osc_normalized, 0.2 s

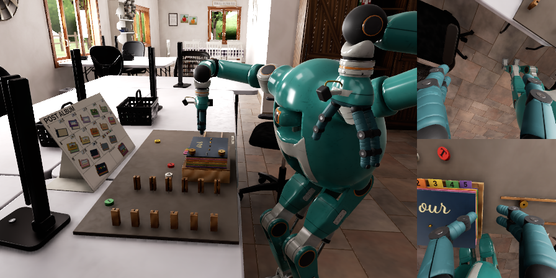R 394 -256 879, 1 1 -100, -31 -95 -1, 35, tips 0 -26 145, 12 26 146, -12 25 147. L 320 423 1053, 0 0 -100, 0 -100 0, 126, tips 0 75 145, 12 -74 147, -12 -74 147. Base. Camera 776 847 1275, -33 -88 -35, -94 35 1

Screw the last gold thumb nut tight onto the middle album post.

[-0.138, -0.241, -0.038, 0.003, -0.005, 0.322, 0.45, 0.000, 0.000, 0.000, 0.000, 0.000, 0.000, 0.000, 0.000, 0.000, 0.000, 0.000, 0.000, 0.000, 0.000, 0.000, -1.00, 0.000, 0.000, 0.000, 0.000, 0.000, 0.000, 0.000, 0.000, 0.000, 0.000, 0.000, 0.000]
